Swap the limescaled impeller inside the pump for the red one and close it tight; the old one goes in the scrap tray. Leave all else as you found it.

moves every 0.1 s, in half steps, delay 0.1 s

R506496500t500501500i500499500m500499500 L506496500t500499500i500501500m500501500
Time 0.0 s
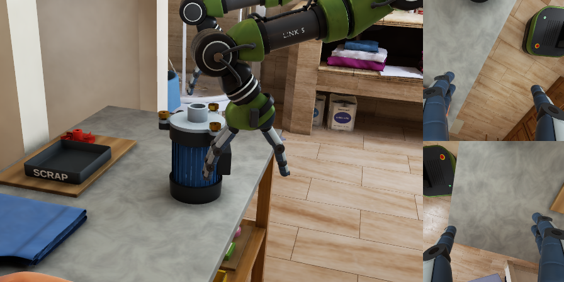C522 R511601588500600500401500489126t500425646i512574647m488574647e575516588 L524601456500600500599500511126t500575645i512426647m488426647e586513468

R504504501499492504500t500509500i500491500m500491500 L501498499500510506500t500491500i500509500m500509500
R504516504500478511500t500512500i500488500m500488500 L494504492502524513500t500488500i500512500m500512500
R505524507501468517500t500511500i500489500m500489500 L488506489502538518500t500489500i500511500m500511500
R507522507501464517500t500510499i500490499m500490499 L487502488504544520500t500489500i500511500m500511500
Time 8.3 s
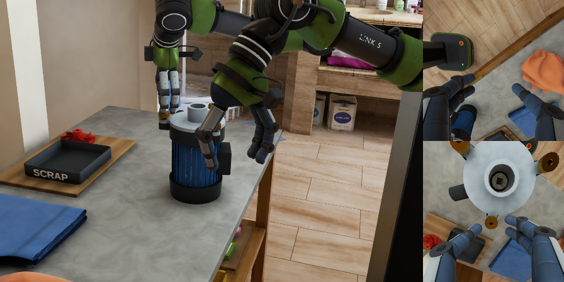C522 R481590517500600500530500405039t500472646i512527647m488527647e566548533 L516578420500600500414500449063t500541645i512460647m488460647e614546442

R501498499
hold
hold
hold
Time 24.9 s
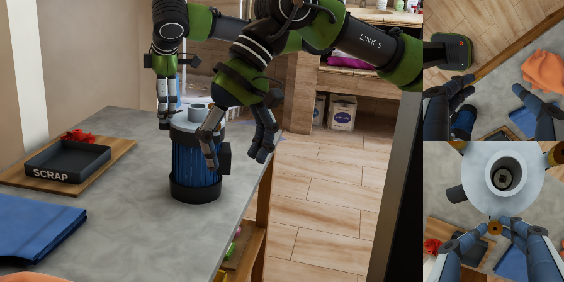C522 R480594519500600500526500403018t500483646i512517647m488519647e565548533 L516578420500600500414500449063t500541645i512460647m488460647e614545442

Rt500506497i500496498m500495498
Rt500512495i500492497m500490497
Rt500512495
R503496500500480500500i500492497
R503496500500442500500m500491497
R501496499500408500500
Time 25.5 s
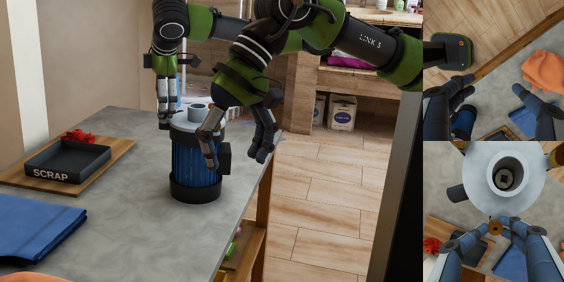C522 R480594519500600500536500407015t500484645i512516646m488517646e566548533 L516578420500600500414500449063t500541645i512460647m488460647e614546442

R501496499500388500500t500512495i500491497m500490497
R501496499499382501500t500513494i500490496m500489496
R503498497499380501500t500515494i500489496m500488496
R503496497500380503500t500516493
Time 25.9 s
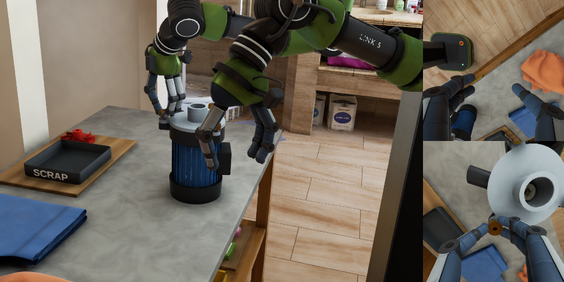C522 R479594519501600500585499448015t500484645i512515646m488517646e575549537 L516578420500600500414500449063t500541645i512460647m488460647e614546442

R503496497500380503500
R504496498499402504500
R503498500497438503500
hold
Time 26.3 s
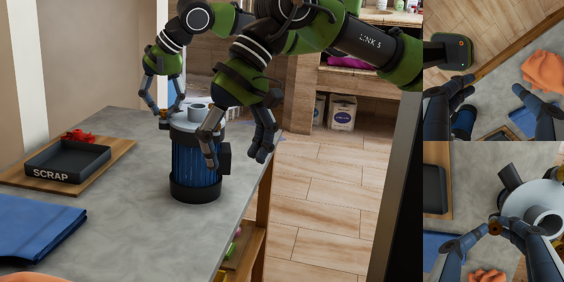C522 R479594518500600500600500503014t500485645i512515646m488517646e581549539 L516578420500600500414500449063t500541645i512460647m488460647e614545442

hold
R503498500500498500500t500513495i500491497m500490496
Rt500510496i500493497m500491497
Rt500508497i500495498m500493498
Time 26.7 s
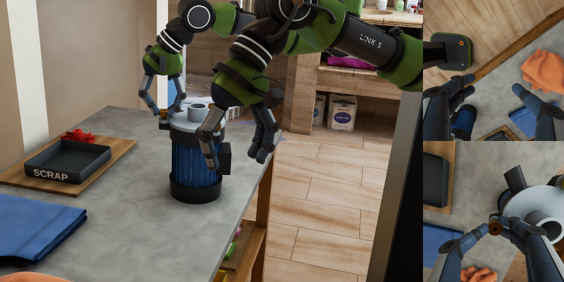C522 R479594518500600500600500507015t500485645i512516646m488517646e581549539 L516578420500600500414500449063t500541645i512460647m488460647e614545442

Rt500503499i500498499m500498499
Rt500499500i500501500m500501500 L503498500
Rt500498500i500502500m500502500
Rt500497500i500503500m500503500
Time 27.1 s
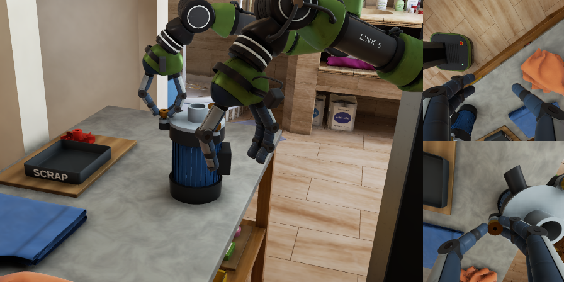C522 R479594518500600500600500507018t500482645i512517646m488519647e581549539 L516578420500600500414500449063t500541645i512460647m488460647e614545442

Rt500496500i500504500m500504500
Rt500490500i500510500m500510500
Rm500507500
R503498500
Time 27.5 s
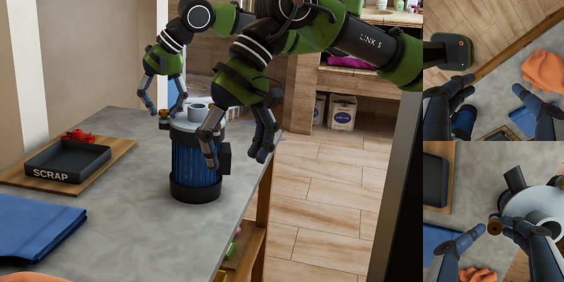C522 R479594518500600500600500507034t500474645i512525646m488526647e581549539 L516578420500600500414500449063t500541645i512460647m488460647e614545442

Rt500497500
R503498500500508500500
R504498501500544500500
R504498501500586500500
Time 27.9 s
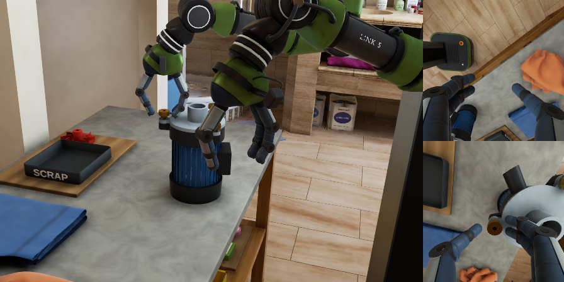C522 R480594518500600500600500501039t500471645i512528646m488527647e581549539 L516578420500600500414500449063t500541645i512460647m488460647e614545442

R503498500500618500500
R501498501501626501500
R499498501501594501500
hold
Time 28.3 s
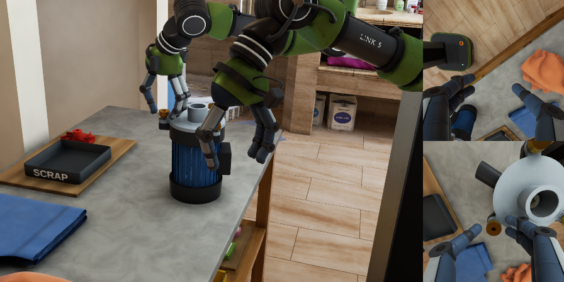C522 R480594519500600500580500440039t500471645i512528646m488527647e575549537 L516578420500600500414500449063t500541645i512460647m488460647e614545442

R501498501501518501500
hold
R504498501
hold
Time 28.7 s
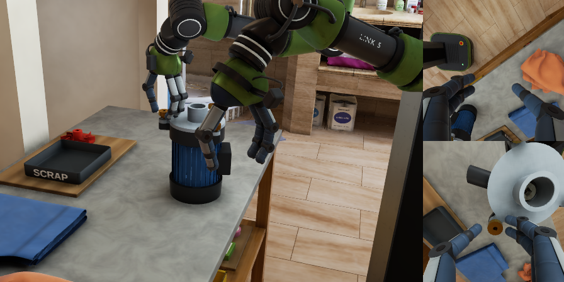C522 R480594519499600500575501434039t500471645i512528646m488527647e574549536 L516578420500600500414500449063t500541645i512460647m488460647e614545442

Rt500505500i500495500m500495500
hold
Rm500495500
Rt500504500i500495500m500495500
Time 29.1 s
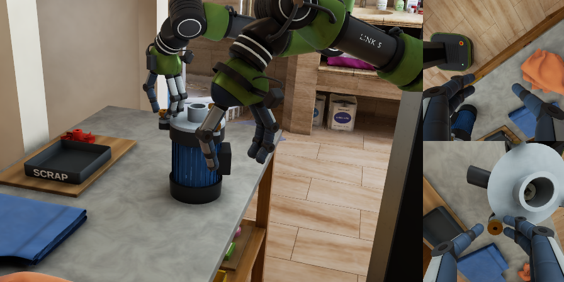C522 R480594519500600500575501434031t500476645i512524646m488523647e574549536 L516578420500600500414500449063t500541645i512460647m488460647e614545442

Rt500504500i500495500m500495500
Rt500504500m500495500
Rt500504500i500495500m500494500
Rt500504500i500495500m500494500
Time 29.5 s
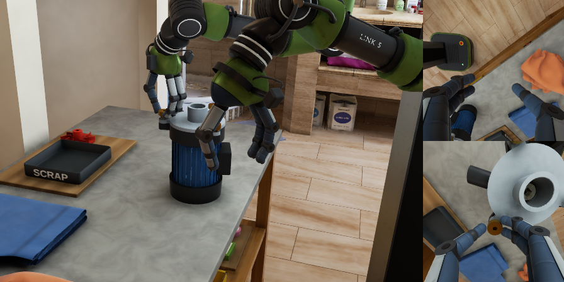C522 R480594519500600500575501434021t500480645i512519646m488518647e574549536 L516578420500600500414500449063t500541645i512460647m488460647e614545442

Rt500504500m500500499
Rt500502500i500495500
Rt500503499i500498499m500495498
Rt500507497i500495498m500490498
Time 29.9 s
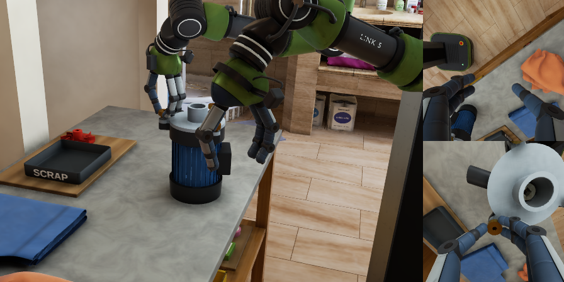C522 R480594519500600500575501434018t500482645i512516647m488518646e574549536 L516578420500600500414500449063t500541645i512460647m488460647e614545442

Rt500508496i500494497m500489497
Rt500508497
R503498500500482500500i500494498
R503498500500448500500m500491497
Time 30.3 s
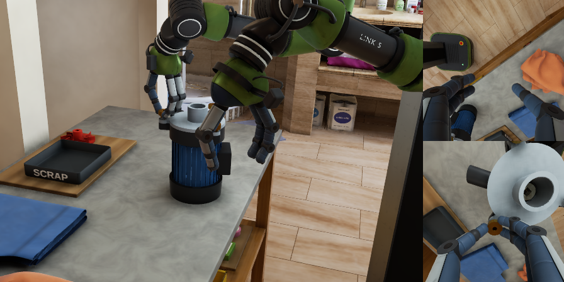C522 R480594519500600500576500435016t500483645i512515646m488516647e574549536 L516578420500600500414500449063t500541645i512460647m488460647e614545442

R503498500500418500500
R501498499500400500500
R503484500500414500500t500509497i500493498m500491497
R501460501499446501500t500510496i500492497m500490497
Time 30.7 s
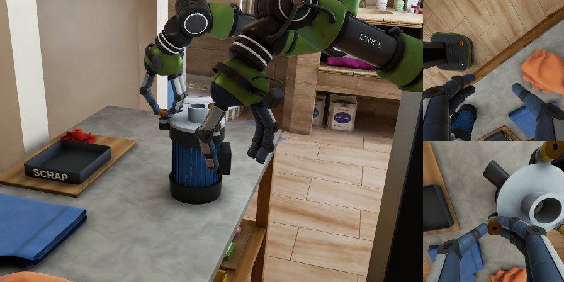C522 R480594518501600501598500479015t500483645i512515646m488516647e579549539 L516578420500600500414500449063t500541645i512460647m488460647e614545442

R505444527499482501500t500512496m500489497
R507442569499508501500t500508498i500495498m500492498
R515452611500524500500
R523462641500532500500
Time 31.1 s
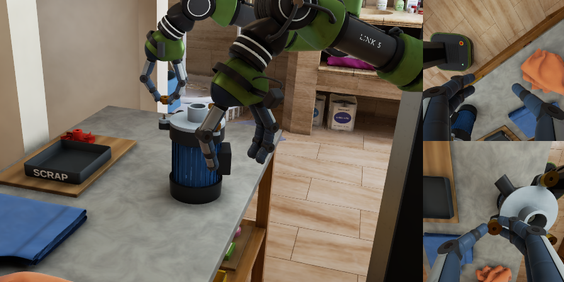C522 R480585527500600500599500483015t500483645i512515646m488516647e581549539 L516578420500600500414501449063t500541645i512460647m488460647e614545442

R539472650500536500500t500509497i500493498m500490497
R560482647500538500500t500510496i500492497m500489496
R584490637503536500500t500512495
R604502623503536500500i500492497m500489496
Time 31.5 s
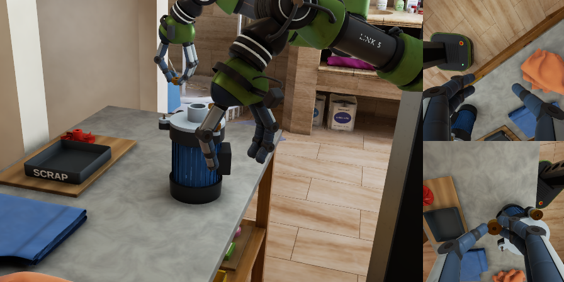C522 R489582552500600499593500463015t500483645i512515646m488516647e588549539 L516578420500600500414500449063t500541645i512460647m488460647e614545442

R613528598503530500500
R612566567501524499500t500511496
R596602531501512499500
R575630498501500499500
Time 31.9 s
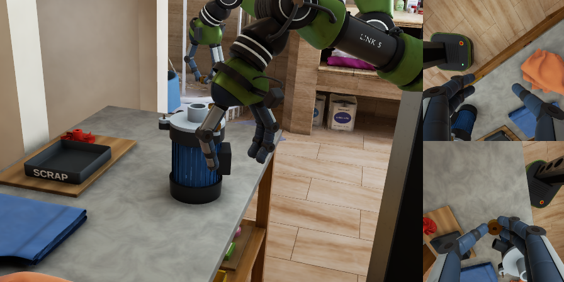C522 R506590565500600500586500450015t500484645i512515646m488516647e604547533 L516578420500600500414500449063t500541645i512460647m488460647e614545442

R557644476501490501500
R544640470501486501500
R530598476
R516550488500494500500
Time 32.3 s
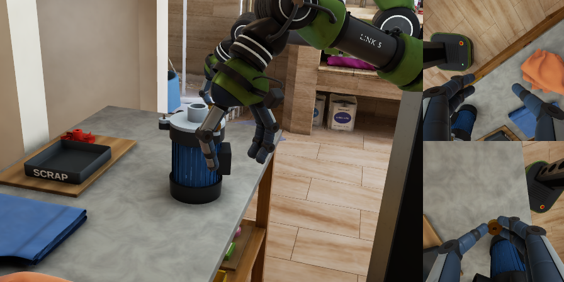C522 R514613561500600500589500455015t500484645i512515646m488516647e613544532 L516578420500600500414500449063t500541645i512460647m488460647e614545441

R507514495
Rt500509496i500493497m500490496
Rt500507498i500494498m500491497
hold
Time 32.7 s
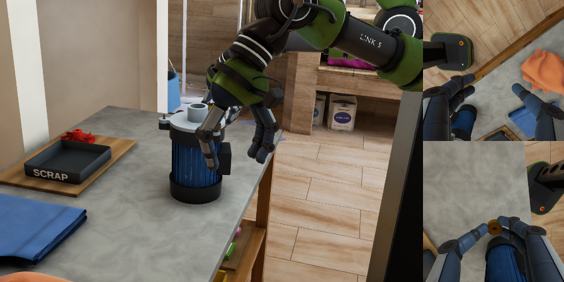C522 R515615560500600500590500456015t500483645i512515646m488516647e613544532 L516578420500600500414500449063t500541645i512460647m488460647e614545441

R501502501i500495498m500492497
R498528509500504500500t500508497
R492558514500508500500
R487594523500514500500
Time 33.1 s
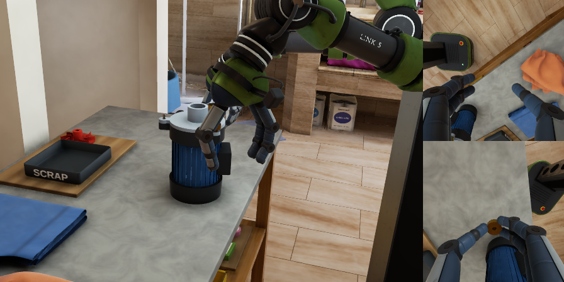C522 R514619561500600500589500454015t500483645i512515646m488516647e611544532 L516578420500600500414500449063t500541645i512460647m488460647e614545441

R483614528500518503500i500494498m500491497
R485614525501514501500t500510497i500493498m500490497
R491598516501510501500t500511496i500492497m500489496
R496570507
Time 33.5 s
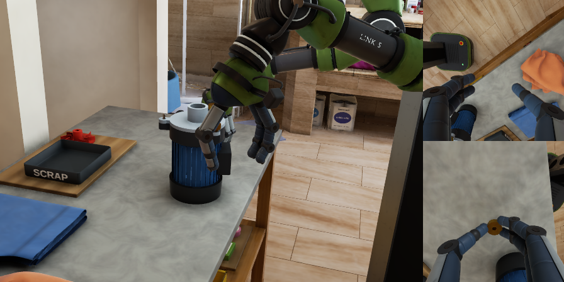C522 R511637565500600500585500447015t500483645i512515646m488516647e603547533 L516578420500600500414500449063t500541645i512460647m488460647e614545441

R501546501
R503524500
Rt500509497i500493498m500490497
Rt500507497i500495498m500492497
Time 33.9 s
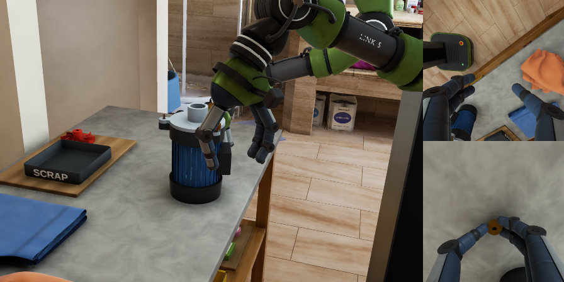C522 R511643566500600501584500446015t500483645i512515646m488516647e600548534 L516578420500600500414500449063t500541645i512460647m488460647e614545442

hold
hold
Rt500504499i500497499m500496499
Rt500501500i500500501m500500501
Rt500499500i500502500m500502500
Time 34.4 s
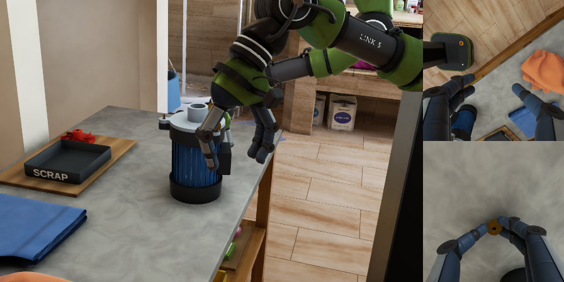C522 R511643566500600501584501446016t500482645i512515646m488516647e600548534 L516578420500600500414500449063t500541645i512460647m488460647e614545442

Rt500497500i500503500m500503500
R503500500t500496500i500504499m500504499
Rt500492500i500509500m500509499
Rt500491500i500510500m500510499
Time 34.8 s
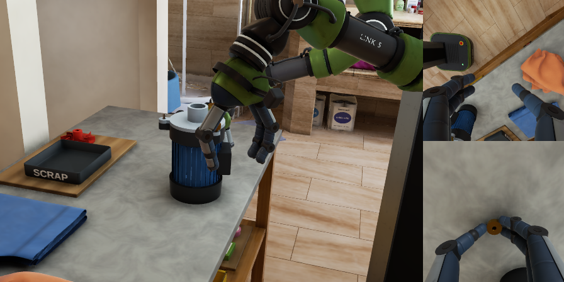C522 R511643566500600501584500446023t500479645i512519646m488520647e600548534 L516578420500600500414500449063t500541645i512460647m488460647e614545442

Rm500507500
hold
Rm500501500
R503480500
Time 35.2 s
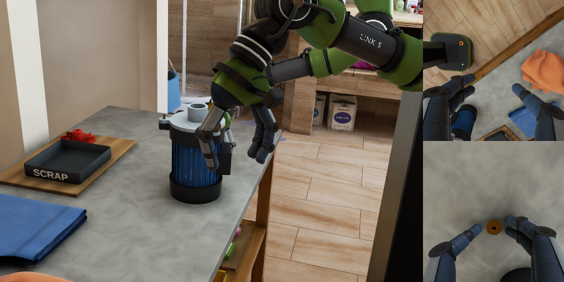C522 R511644566500600501584500446040t500471645i512527646m488528647e600548534 L516578420500600500414500449063t500541645i512460647m488460647e614545442

R501450499500502500500
R501408496500508500500
R501374490500518500500
R504350484500526500500
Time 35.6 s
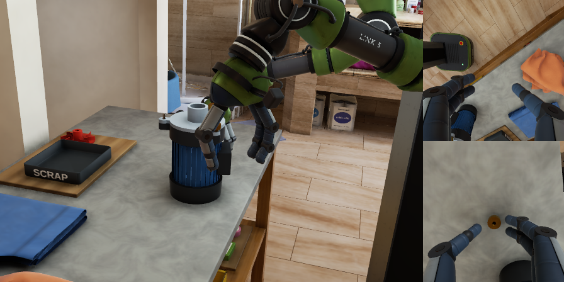C522 R511634565500600501583501444040t500471645i512528646m488528647e605547533 L516578420500600500414500449063t500541645i512460647m488460647e614545442

R502340480500532500500
R502336480500534500500
R503336479499536499500
R502338472499534499500
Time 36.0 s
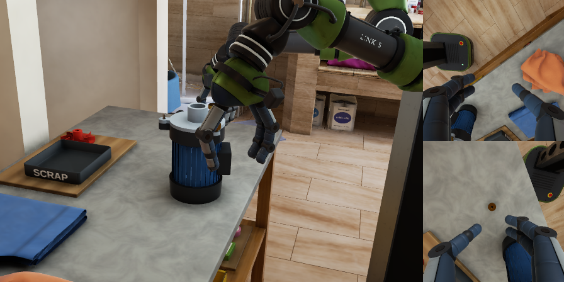C522 R511608562499600501572501431040t500471645i512528646m488528647e609545535 L516578420500600500414500449063t500541645i512460647m488460647e614545441

R501342457499532499500
R500358432499524499500
R501384401
R503420370499502499500
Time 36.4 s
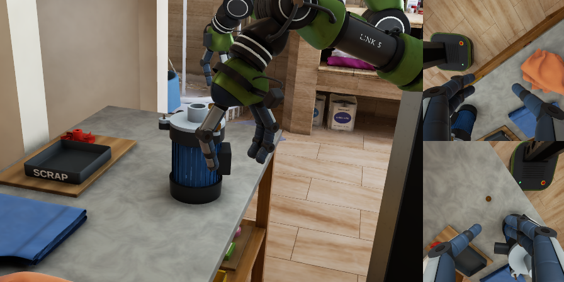C522 R511583554499600501559501419040t500471645i512528646m488528647e605546540 L516578420500600500414500449063t500541645i512460647m488460647e614545442

R503454348499490499500
R504478338499484499500
R503492334499480499500
R502512339499484499500
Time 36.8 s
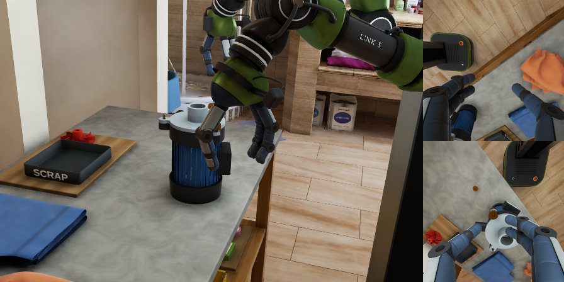C522 R511575530499600501563501422040t500471645i512528646m488528647e597548546 L516578420500600500414500449063t500541645i512460647m488460647e614545442

R503536346499488499500
R504564371499496499500
R504584406
R503580443499502499500
